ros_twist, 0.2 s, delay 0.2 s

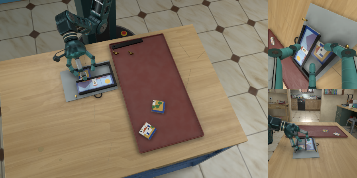R 364 -341 43, 58 -6 -81, -75 34 -56, 71, tips 0 -43 152, 38 22 152, -38 22 153. Base. Camera 907 -517 1028, -32 29 -90, 58 81 5

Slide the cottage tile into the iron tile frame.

twist: {linear: {x: 0.002, y: -0.002, z: 0.033}, angular: {x: 0.00, y: 0.00, z: 0.00}}
gripper: {position: 0.070}
thumb: {thumb_x: 0.000, thumb_y: 0.000, thumb_z: 0.000}
index: {index_x: -0.005, index_y: -0.002, index_z: -0.001}
middle: {middle_x: 0.000, middle_y: 0.000, middle_z: 0.000}
cmd_vel: {linear: {x: 0.000, y: 0.000}, angular: {z: 0.00}}
